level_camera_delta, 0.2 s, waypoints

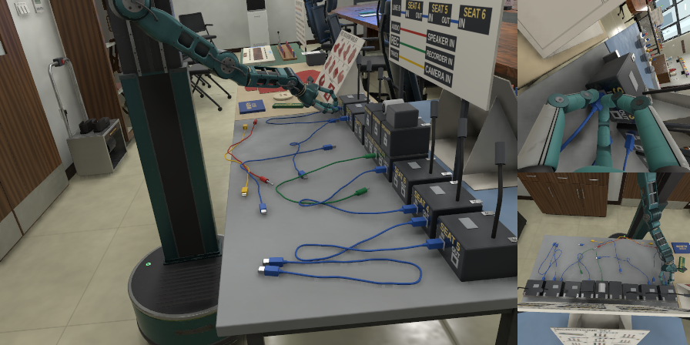R 258 468 1550, 88 47 2, 26 -44 -86, 11, tips 0 -18 151, 4 2 145, -16 10 151. Base. Camera 508, -4 43 90, 99 10 0

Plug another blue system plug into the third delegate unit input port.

R492491500500500500508t500497501i507504502m497501500 B500500500
